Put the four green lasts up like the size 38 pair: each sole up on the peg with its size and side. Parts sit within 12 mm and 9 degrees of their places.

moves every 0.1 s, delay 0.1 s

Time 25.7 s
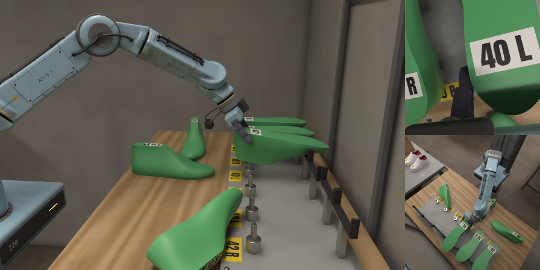C517 R537578501560580491484501401064e436507478

R498505500500500497500
R498505500500500497500
R498505501499500497500
R498505501499500497500
R498505500499499497500
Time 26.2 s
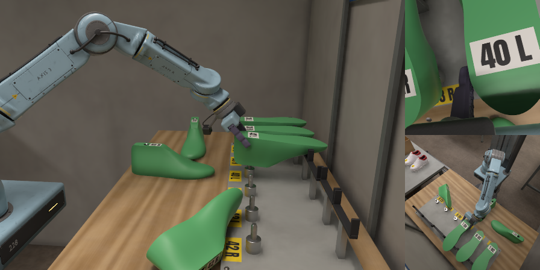C517 R536581501565575490483501401064e434506482

R498505500499499497500
R498504500499500498500
R498504500499500498500
R498504500500500498500
R498503500500500499500
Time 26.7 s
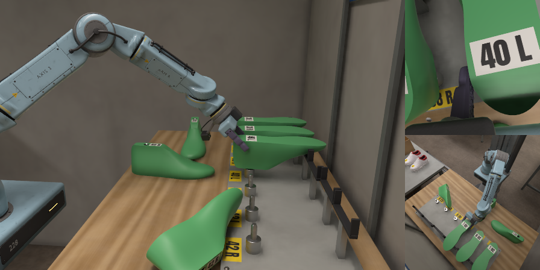C517 R535584501570571489483501401064e431507487

hold
hold
R500499500
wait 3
R500500500500500500510
hold
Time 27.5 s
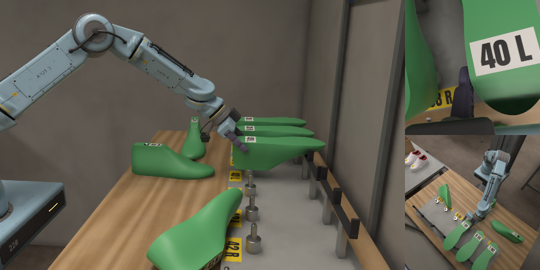C517 R535584501570570489483502401064e431507489

hold
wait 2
R499500500
R497499500
R493493501
R489486502
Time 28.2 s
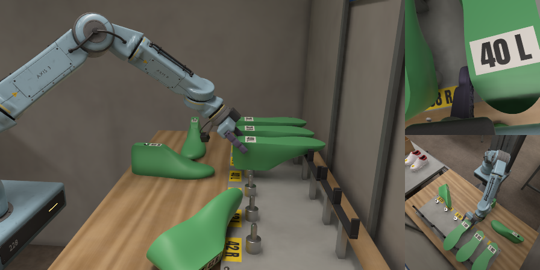C517 R534584501570570489483502401072e430507489

R485479499498500500500
R484476494495500502500
R486478482489499507500
R490483467483499512500
R493489455481498517500
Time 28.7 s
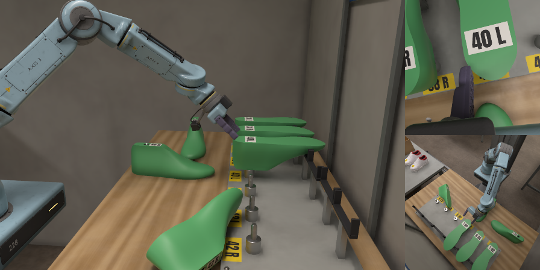C517 R527574498567572484484493402072e424498486

R493494450482496521500
R494498448485494524500e517499467
R492501448489493527500e519502464
R490502448492491528500
R488502449497489529500
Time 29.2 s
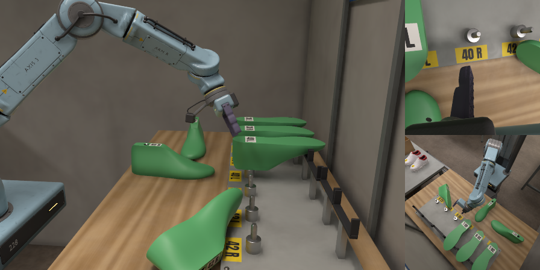C517 R523570472538586465502461408072e431496469

R487502451503487530500
R488502452507486529500
R488502453512484526500
R488503454516483523500
R487506452521482519500
